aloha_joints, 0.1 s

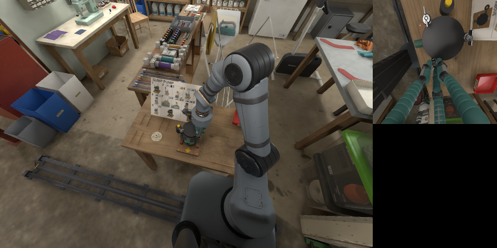R joints 0 -49 26 131 -7 27 99, 400 210 217, -1 -1 -100, 83 55 -1, 15. Torso joints 914. Base. Head 15 57. Camera 8 186 914, 52 14 -84, 25 -97 0
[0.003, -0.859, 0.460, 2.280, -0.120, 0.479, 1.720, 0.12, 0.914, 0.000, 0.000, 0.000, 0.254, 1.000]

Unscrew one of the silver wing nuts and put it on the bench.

[0.036, -0.904, 0.465, 2.258, -0.117, 0.495, 1.241, 0.01, 0.914, 0.000, 0.000, 0.000, 0.254, 0.999]
